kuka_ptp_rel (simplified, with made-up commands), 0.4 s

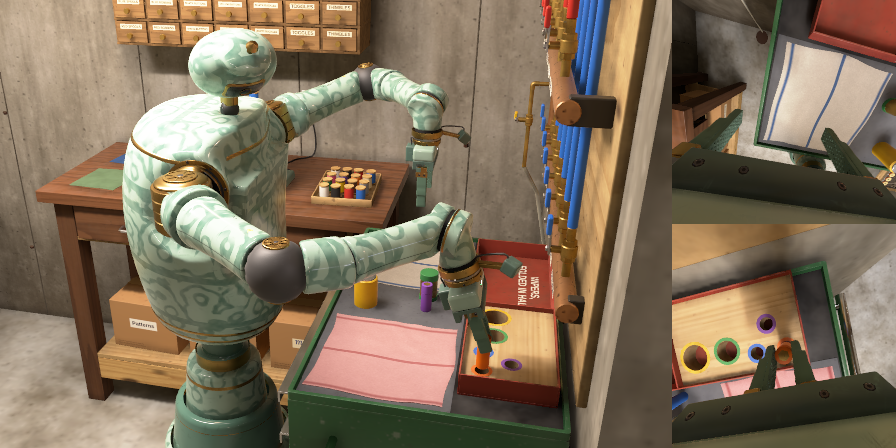R joints 97 46 -90 91 103 -91 74, 590 -262 92, 35 0 -94, 0 -100 0, 21. L joints 114 57 -99 115 -115 111 -159, 423 260 140, 0 0 -100, 0 -100 0, 110. Torso joints 362. Base. Camera 587 -1311 771, -21 89 -41, 97 23 -1

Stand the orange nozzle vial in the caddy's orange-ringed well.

R: PTP_REL {A1 -0.92, A2 0.19, A3 -0.09, A4 0.13, A5 -1.07, A6 0.95, A7 -0.25}
R: GRIP(18.2)
